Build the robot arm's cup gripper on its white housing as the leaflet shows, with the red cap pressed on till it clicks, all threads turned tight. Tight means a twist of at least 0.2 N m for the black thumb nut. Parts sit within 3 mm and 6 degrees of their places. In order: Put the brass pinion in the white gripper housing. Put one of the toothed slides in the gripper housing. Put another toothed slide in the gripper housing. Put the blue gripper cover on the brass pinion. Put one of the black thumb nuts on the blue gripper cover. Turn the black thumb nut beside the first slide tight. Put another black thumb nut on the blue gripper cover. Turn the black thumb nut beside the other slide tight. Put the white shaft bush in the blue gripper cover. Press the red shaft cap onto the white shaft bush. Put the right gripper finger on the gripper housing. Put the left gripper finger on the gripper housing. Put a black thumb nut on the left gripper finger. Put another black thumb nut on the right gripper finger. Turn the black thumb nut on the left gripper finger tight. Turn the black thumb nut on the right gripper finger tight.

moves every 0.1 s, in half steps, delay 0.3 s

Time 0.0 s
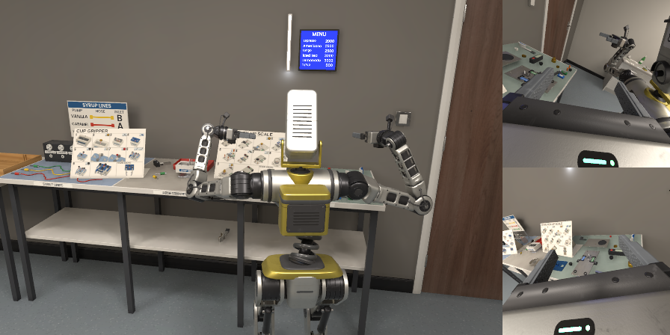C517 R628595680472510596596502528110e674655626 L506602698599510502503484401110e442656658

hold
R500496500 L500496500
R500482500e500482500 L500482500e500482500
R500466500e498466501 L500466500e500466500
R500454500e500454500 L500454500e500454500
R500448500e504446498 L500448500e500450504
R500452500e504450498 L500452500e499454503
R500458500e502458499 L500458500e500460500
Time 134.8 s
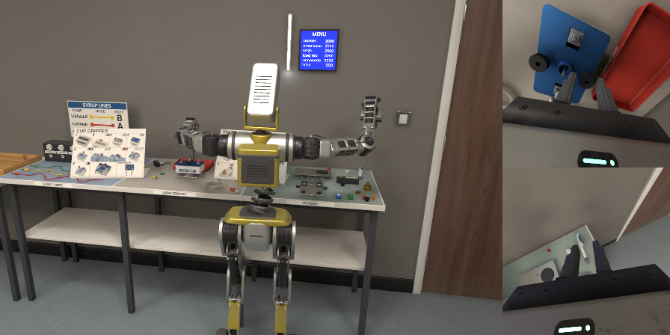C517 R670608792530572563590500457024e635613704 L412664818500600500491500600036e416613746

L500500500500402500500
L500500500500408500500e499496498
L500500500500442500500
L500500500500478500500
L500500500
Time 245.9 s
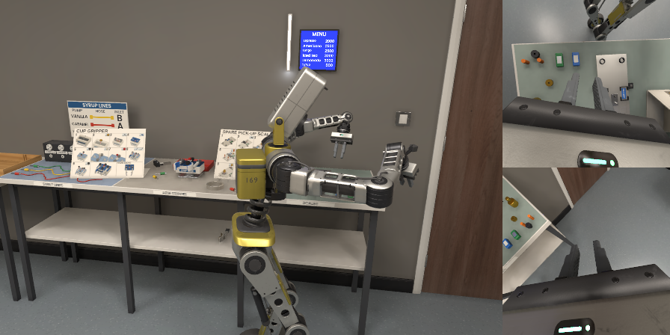C517 R662634630545575548572501431026e606610540 L613639747480586454409500541026e557602749

B541502564
B538502558
R501500497 L502500499 B534502552
B529501546
B524501538
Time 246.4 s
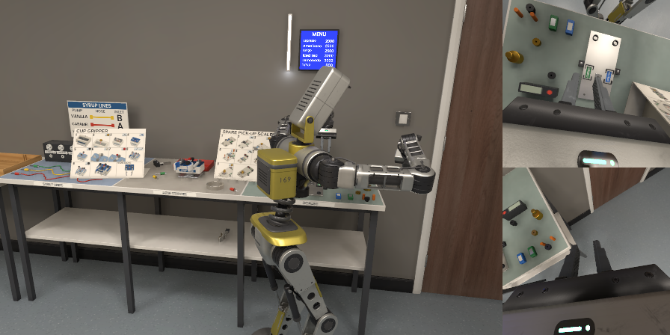C517 R680634674531575559588501453026e650610573 L601639774493586450401500515026e546602761

B519500530
B513500521
L502500499 B508500513
R500498496 L501498497
hold
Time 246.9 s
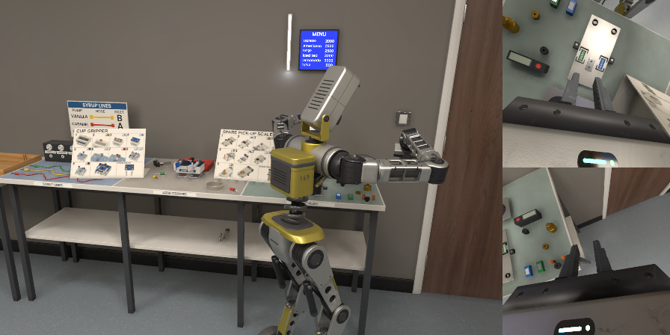C517 R685634702521575563595501468026e672610597 L591639788501586450400500498026e539602766

hold
L500500500
hold
hold
hold
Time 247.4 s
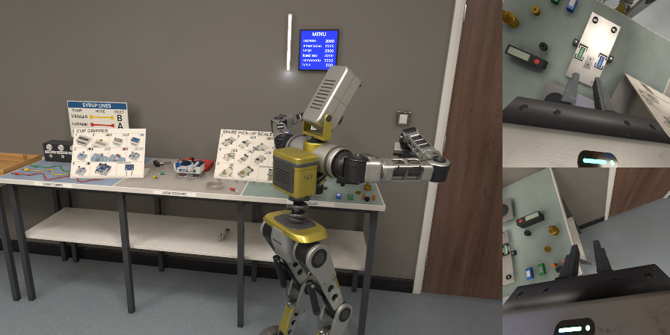C517 R685634705520575564595501470026e674610600 L590639789502586450400500496026e538602767

L525516487505468502521
L548532476510434502500
L554534473513418504500
L552530478514410506500
L548530480513408507500
L543528483511408508500
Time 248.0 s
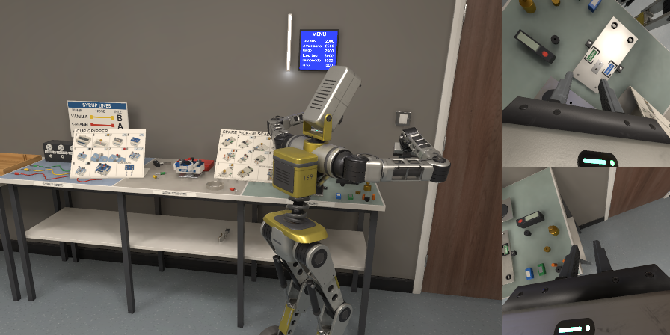C517 R685634705519575564595501470026e674610600 L596644786515589457406499466047e533604767

L538526486510408511500
L533524486506408513500e502490499
L533524486503408514500
L530524485503408514500
L528524484498408514500
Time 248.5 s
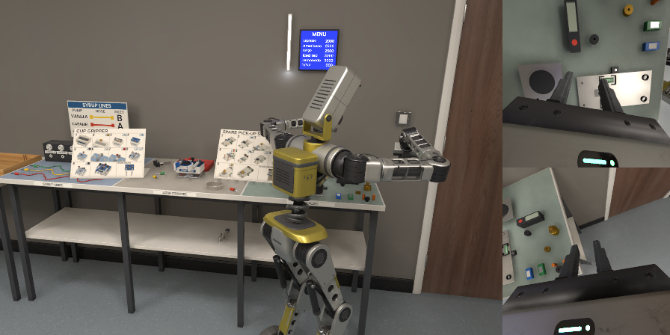C517 R685634705520575564595501470026e674610600 L608651782530595488463500407047e524606765

L527524482496408513500
L528524479494408514500
L529526478493408513500
L531526478490408512500e568494497
L533528472487408509500e566492494
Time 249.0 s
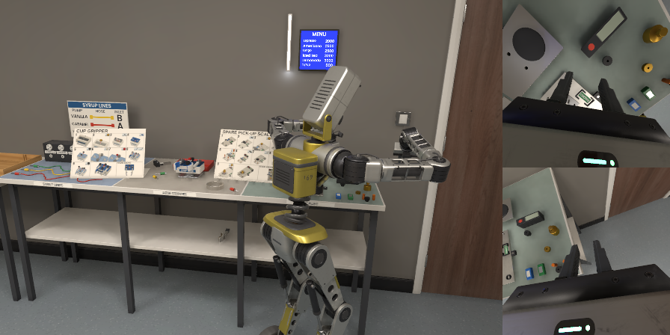C517 R685634705520575563595500470026e674610600 L616658777517598508546500411047e533603767

L536532469487408506500
L538538470487412504500
L530548476487430502500
L520552486491450500500
L507534492496474500500
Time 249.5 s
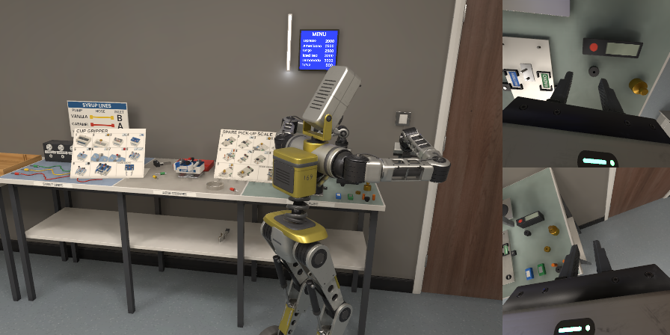C517 R685634705520575563595501470026e674610600 L625666770501600505597500476047e551602766

hold
L500500500
hold
L501504502
L501518502
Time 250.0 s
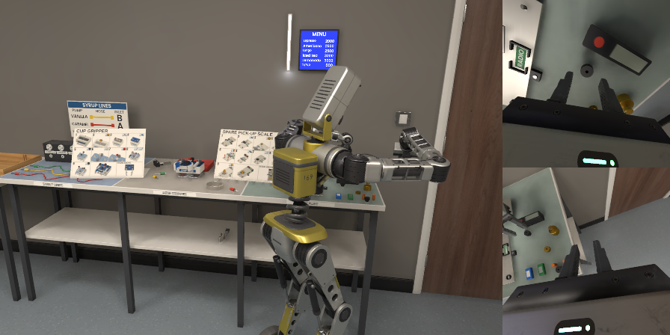C517 R685634705520575564595501470026e674610600 L629674767500600500600500507047e558606765

L502534504
L502538504502500499500
L501532502
L500526500
L500520500
hold
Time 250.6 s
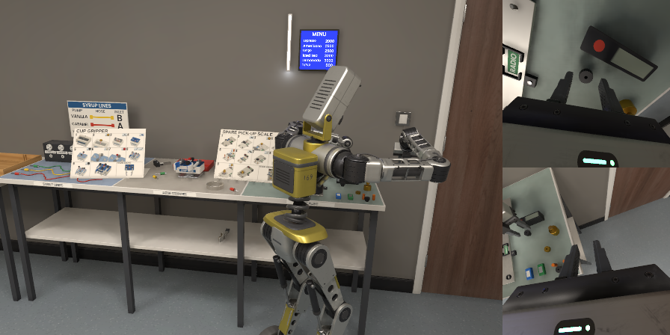C517 R685634705520575563595501470026e674610600 L629680768500600500600500507047e559608765

hold
hold
L500500500500500500460
L500500500500500500460
L500500500500500500465
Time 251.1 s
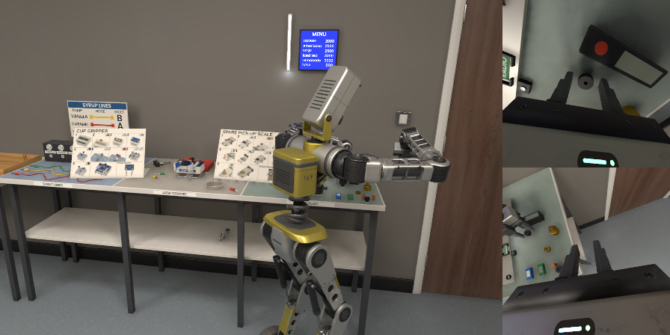C517 R685634705520575564595501470026e674610600 L629684768500600500600500507047e560610765

hold
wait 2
R476522505492494502521 L500476500
R452542511482486504500 L501452502502500499500
R444550513477482507500 L502438504509500491500
R447548511476480505500 L504436504516500483500
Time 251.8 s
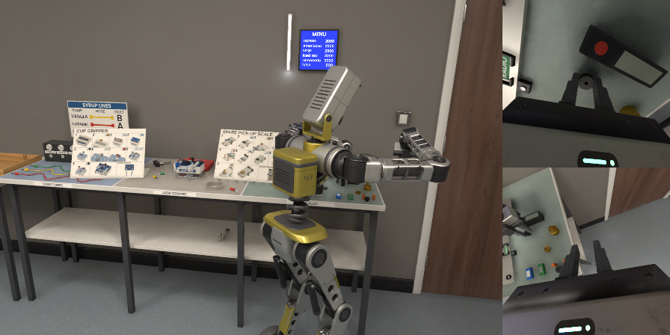C517 R685634705519575563595500470026e674610600 L629684768500600500600500507026e560610765

R450546507473478505500 L507440505520500477500
R452542506473478505500 L507448505521502476500
R456538506472480503500 L505452506521502476500e462478504
R458538505471480501500 L507454505521500474500
R458538505473480500500 L506454504521500474500
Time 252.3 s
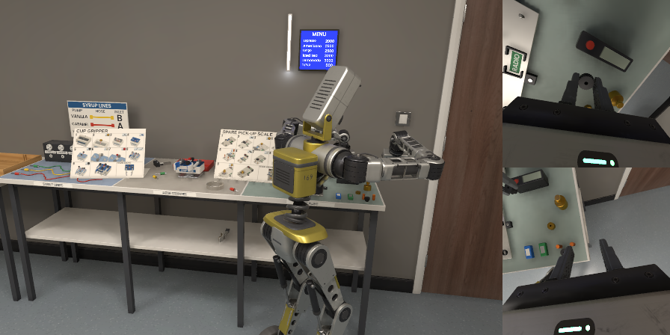C517 R670647708505588547599500488047e673611610 L630668769514598513599486506026e553604766

R458538505473480500500 L506454504521500474500
R458540505473480500500 L507450505521500474500
R456540506472478498500 L505448506519500475500
R454546507473478496500 L504442504519500475500
R454552507475480495500 L504440503517500476500
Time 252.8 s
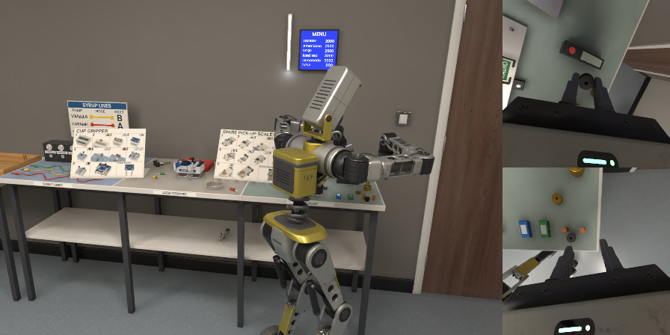C517 R659658709498597523600500507047e670611624 L632655770536588532593462500026e543601767

R466558504480486496500 L504460503511500486500
R481554503487492497500 L503486501
R494534501495496498500
hold
hold
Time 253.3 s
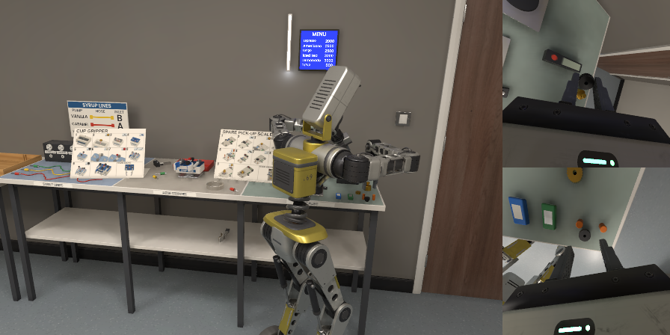C517 R648672710500600501597500524047e663614639 L633642771551574543584446493026e536600766

hold
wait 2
R499518503
R498536505
R498540505
R499534503
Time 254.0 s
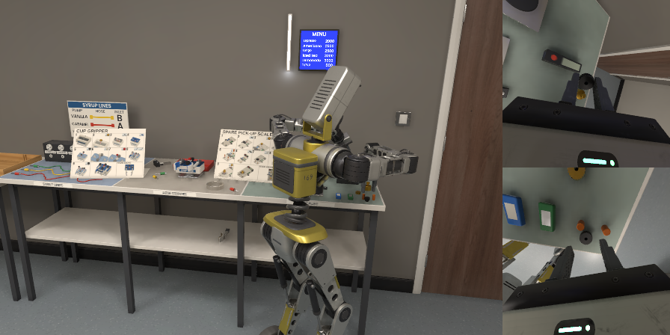C517 R648674711500600500597500525047e662616640 L633642771551575543584447493026e536600766

R500526500
R500518500
R500510500
hold
hold
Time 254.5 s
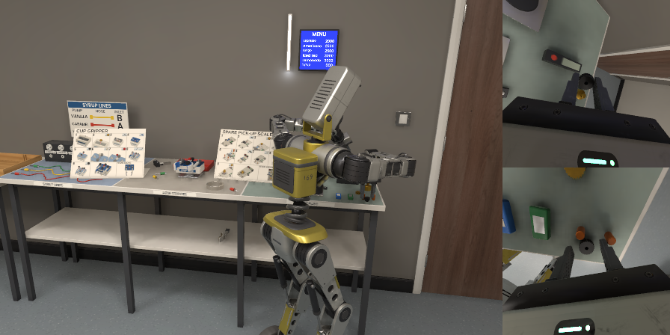C517 R647683711500600500597500525047e661620641 L633642771551575543584447493026e536600766

R500500500501500502460
R500500500501500502460
R500500500500500500465
hold
hold
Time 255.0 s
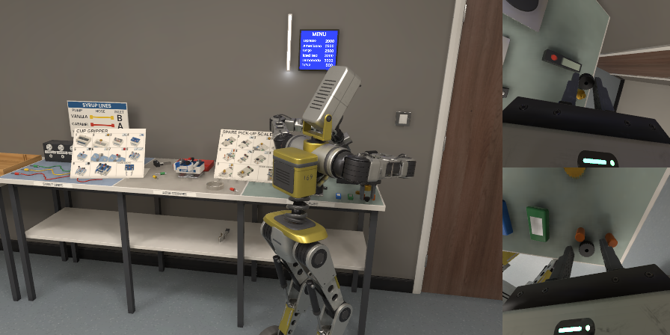C517 R647684711500600500597500525035e660621641 L633642771551575543584447493026e536600766

hold
R500476500 L506480481502506499500
R500452500502500499500 L513460464503512501500e516478496
R501438502513500496500 L518444451504518504500e522470495
R503436505522500491500 L521440445505524506500e524470495
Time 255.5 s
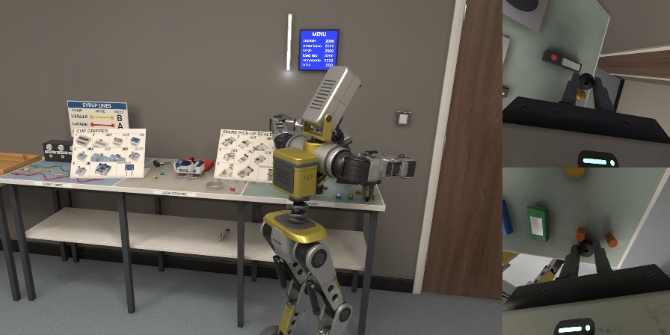C517 R647684711500600500597500525025e660621641 L633642771551575543584447493026e536600766

R504440507528500488500 L522438442507526505500e523468493
R504446509530500489500 L521440445506526504500e524466490
R504452507530500489500 L519444448505522502500
R504454507531500487500 L516450456504516503500
R504454507531500487500 L510470475503508501500
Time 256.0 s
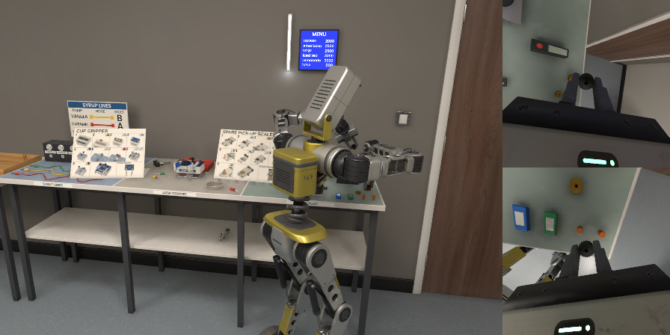C517 R648668713507598517596489524025e665614635 L639627757556574536583451474026e541593765

R504454507529500487500 L504490491
R504452509529500486500
R504448507529500486500
R503440505529500486500
R503440505527500487500
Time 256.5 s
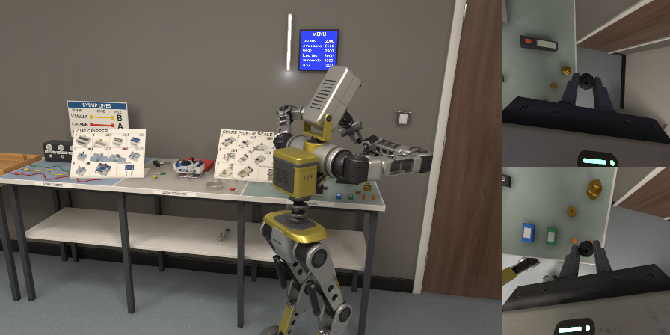C517 R649655715517588544594472519025e669610626 L642618750559574533580452464026e546587763

R500462504516500492500
R501486502
hold
hold
hold
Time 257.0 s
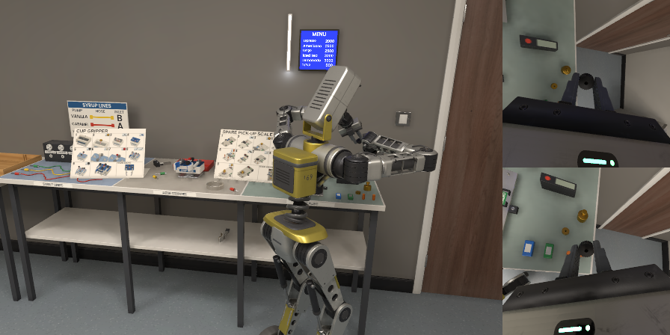C517 R649642716526574562591459511025e671607620 L642618750559574533580452464026e546588763

B497500495
B492500486
B486500475
L501498497 B480501465
R499500498 B475501456
R499500498 B470501448
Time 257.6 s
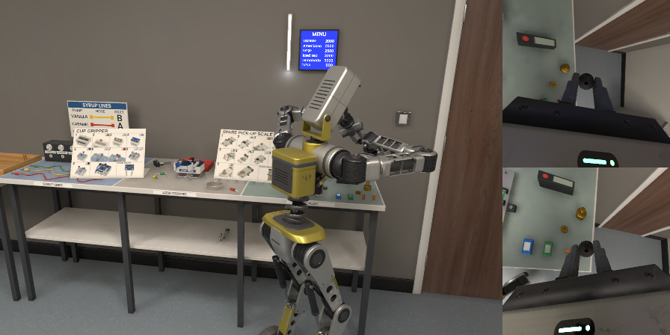C517 R650642713527575561591460509025e670607617 L643619746559574531579452462026e547588763

L499498498 B466502440
B463503434
R499498498 B460503429
L500500500 B458503424
B456503421
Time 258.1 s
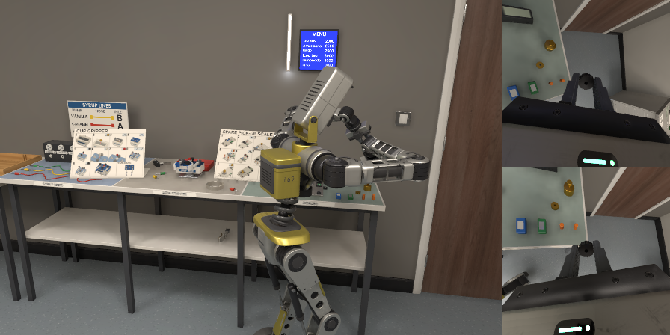C517 R648642687538575555591460492025e652607592 L648618721564574519571452448026e556587757

R500500500500502500500 L499500498 B455503419
B455503419
B455503421
B457503423
B459503427
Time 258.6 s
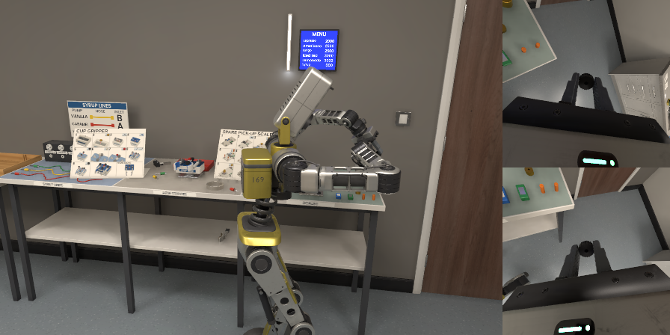C517 R637642649553575541584460465025e613607558 L647618682567574500553452430026e569587743

B462503431
B465502438
L501500502 B469502445
R501500502 B473501453
B479501461
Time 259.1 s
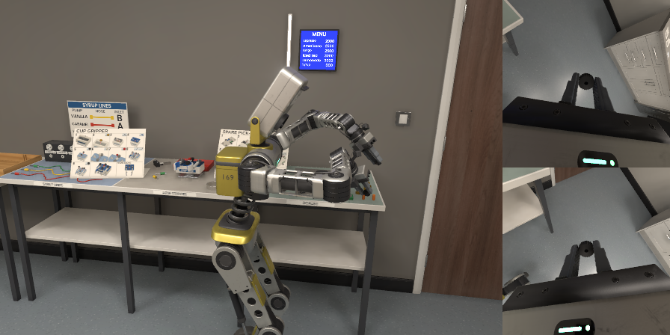C517 R616642618562575525572460443025e567607536 L635618647564574482531452418026e577587727

L501500502 B484500471
B490500481
R501502502500498500500 L501500502 B495500492
L501500502 B495500498
L502502504 B489500501
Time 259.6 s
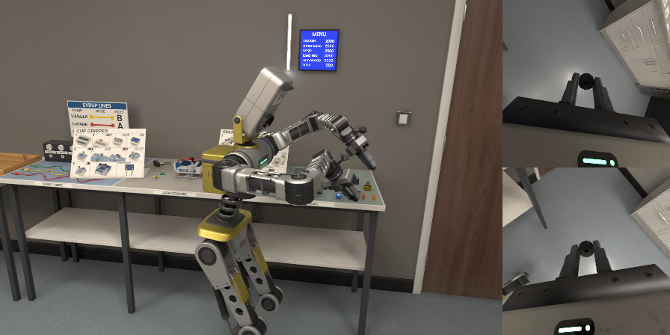C517 R602642605565575515562460433025e538607531 L625618630561574472519452414026e579587717

R498498501 B479500500
B469500500
B461500500
B453500501
B446500501
